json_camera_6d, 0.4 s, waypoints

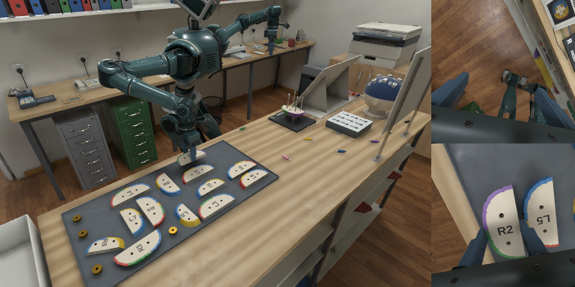R -106 44 993, 2 83 56, 57 45 -69, 53. L 327 -557 1463, 2 83 56, -12 55 -82, 110. Base. Camera 642, -2 -83 -56
{"right": {"position": [-0.106, 0.044, 0.993], "rotation": [0.819, -0.330, 0.469, 0.573, 0.449, -0.686], "gripper": 0.053}, "left": {"position": [0.327, -0.557, 1.463], "rotation": [0.992, 0.052, -0.114, -0.124, 0.554, -0.823], "gripper": 0.110}, "base": [0.000, 0.000, 0.000]}

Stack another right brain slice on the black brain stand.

{"right": {"position": [0.013, -0.021, 1.020], "rotation": [0.956, -0.173, 0.236, 0.292, 0.528, -0.798], "gripper": 0.043}, "left": {"position": [0.327, -0.556, 1.464], "rotation": [0.992, 0.053, -0.114, -0.124, 0.554, -0.823], "gripper": 0.110}, "base": [0.000, 0.000, 0.000]}
